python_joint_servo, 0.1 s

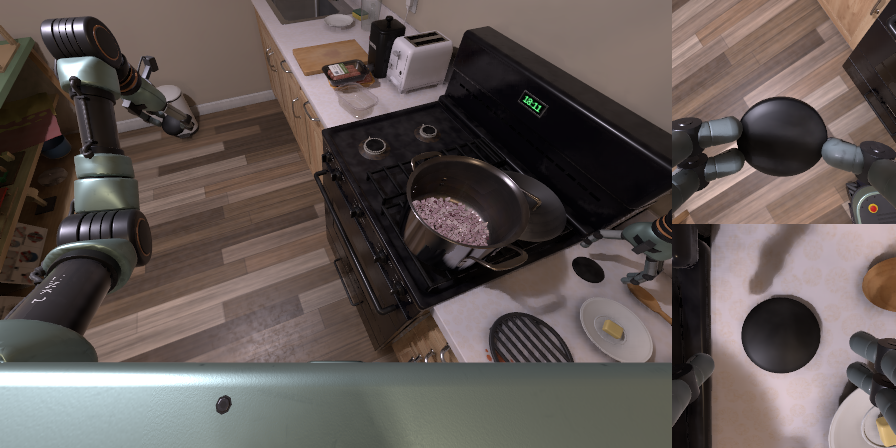R joints 5 66 65 62 -82 127, 398 -698 981, 2 -8 -100, -86 -50 2, 92, tips 0 -58 146, 12 52 147, -12 52 147. L joints 51 23 76 20 -104 68, 681 406 1178, 40 2 -91, -24 -96 -12, 48, tips 0 32 132, 12 -33 134, -12 -33 134. Torso joints 834. Base. Head 0 57. Camera 124 -1 1582, 54 0 -84, 0 -100 0
right.servo_j([0.090, 1.152, 1.133, 1.084, -1.424, 2.221])
right.gripper.move(0.092)
right.move_thumb(0.000, -0.058, 0.146)
right.move_index(0.012, 0.052, 0.147)
right.move_middle(-0.012, 0.052, 0.147)
left.servo_j([0.895, 0.397, 1.322, 0.346, -1.814, 1.194])
left.gripper.move(0.048)
left.move_thumb(0.000, 0.032, 0.132)
left.move_index(0.012, -0.033, 0.134)
left.move_middle(-0.012, -0.033, 0.134)
torso.move(0.834)
base.move(0.000, 0.000, 0.000)
head.move(0.000, 0.998)

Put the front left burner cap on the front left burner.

right.servo_j([0.222, 1.093, 1.013, 1.038, -1.514, 2.113])
right.gripper.move(0.076)
right.move_thumb(0.000, -0.051, 0.146)
right.move_index(0.012, 0.041, 0.143)
right.move_middle(-0.012, 0.041, 0.143)
left.servo_j([0.894, 0.398, 1.325, 0.348, -1.816, 1.195])
left.gripper.move(0.034)
left.move_thumb(0.000, 0.012, 0.121)
left.move_index(0.012, -0.016, 0.127)
left.move_middle(-0.012, -0.015, 0.127)
base.move(0.000, 0.000, 0.001)
